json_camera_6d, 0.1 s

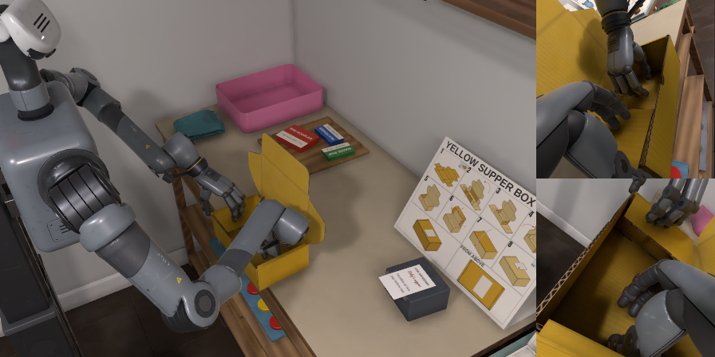R 10 221 1527, 7 80 59, -43 -51 74, 34, tips 17 22 123, 26 73 125, 6 71 125, -15 73 121. L -130 98 1581, 12 83 54, -92 -11 37, 70, tips 19 -2 123, 27 -88 125, 6 -88 125, -16 -89 121. Base. Camera 1123, -6 -79 -61
{"right": {"position": [0.010, 0.221, 1.527], "rotation": [-0.899, 0.305, -0.314, -0.433, -0.513, 0.741], "gripper": 0.034, "thumb": [0.017, 0.022, 0.123], "index": [0.026, 0.073, 0.125], "middle": [0.006, 0.071, 0.125], "ring": [-0.015, 0.073, 0.121]}, "left": {"position": [-0.130, 0.098, 1.581], "rotation": [-0.372, 0.542, -0.754, -0.921, -0.112, 0.373], "gripper": 0.070, "thumb": [0.019, -0.002, 0.123], "index": [0.027, -0.088, 0.125], "middle": [0.006, -0.088, 0.125], "ring": [-0.016, -0.089, 0.121]}, "base": [0.000, 0.000, 0.000]}

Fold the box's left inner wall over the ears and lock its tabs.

{"right": {"position": [0.010, 0.232, 1.532], "rotation": [-0.899, 0.302, -0.317, -0.431, -0.494, 0.755], "gripper": 0.038, "thumb": [0.017, 0.022, 0.123], "index": [0.027, 0.080, 0.126], "middle": [0.006, 0.072, 0.125], "ring": [-0.015, 0.073, 0.120]}, "left": {"position": [-0.121, 0.095, 1.589], "rotation": [-0.519, 0.528, -0.672, -0.846, -0.206, 0.492], "gripper": 0.066, "thumb": [0.016, -0.006, 0.123], "index": [0.028, -0.088, 0.124], "middle": [0.006, -0.087, 0.124], "ring": [-0.017, -0.089, 0.121]}, "base": [0.000, 0.000, 0.000]}
